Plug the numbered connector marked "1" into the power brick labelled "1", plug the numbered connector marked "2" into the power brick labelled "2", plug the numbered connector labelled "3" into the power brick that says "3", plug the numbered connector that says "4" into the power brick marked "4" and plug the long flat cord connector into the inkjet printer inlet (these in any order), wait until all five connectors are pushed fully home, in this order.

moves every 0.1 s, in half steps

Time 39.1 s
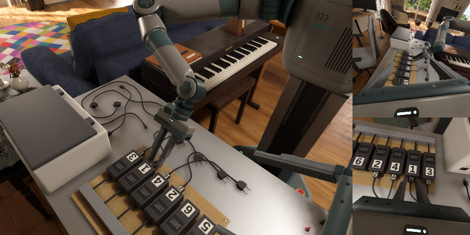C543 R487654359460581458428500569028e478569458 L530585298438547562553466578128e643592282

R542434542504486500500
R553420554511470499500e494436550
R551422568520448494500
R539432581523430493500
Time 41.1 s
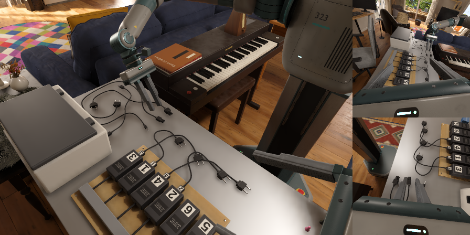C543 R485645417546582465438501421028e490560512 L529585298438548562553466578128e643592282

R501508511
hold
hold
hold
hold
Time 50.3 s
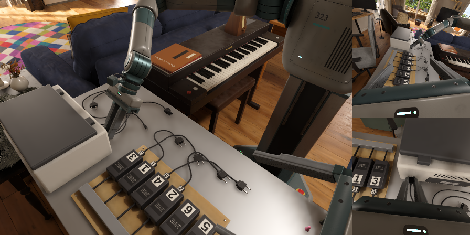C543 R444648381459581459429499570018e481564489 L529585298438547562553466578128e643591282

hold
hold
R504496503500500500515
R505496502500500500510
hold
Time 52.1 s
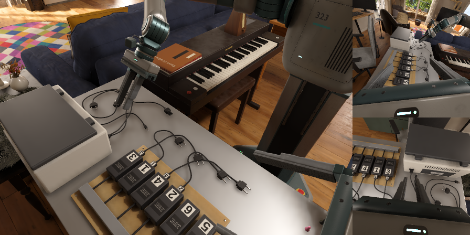C543 R458624395459581459429499570028e487557507 L530585298438547562553466578128e643591282

R523464522e507486519
R515478512e502490508
Re498494501
hold
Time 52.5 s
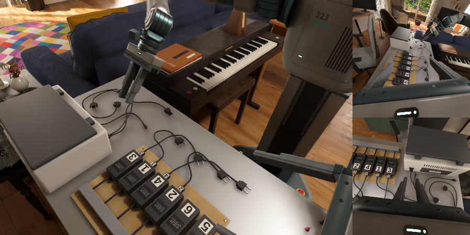C543 R460620397459581459429500570028e489555510 L529585298438547562553466578128e643591282

hold
hold
hold
hold
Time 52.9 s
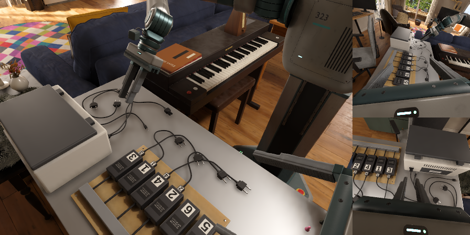C543 R460620398459581459429499570028e489555510 L529585298438547562553466578128e643591282

hold
hold
hold
hold
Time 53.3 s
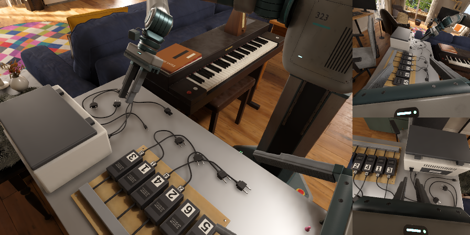C543 R460620398459581459429500570028e489555510 L529585298438547562553466578128e643591282

hold
hold
hold
hold
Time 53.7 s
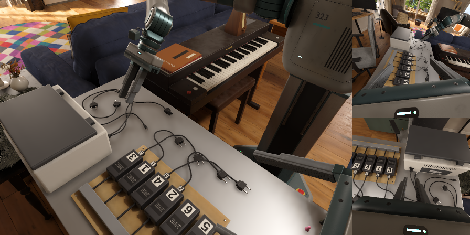C543 R460620397459581459429500570028e489555510 L529585298438547562553466578128e643591282

hold
hold
hold
hold
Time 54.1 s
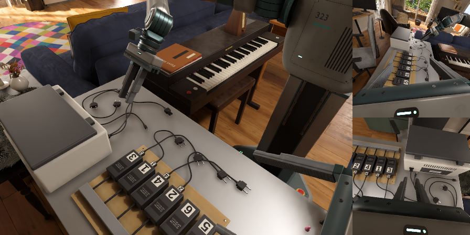C543 R460620397459581459429500570028e489555510 L529585298438547562553466578128e643591282

done
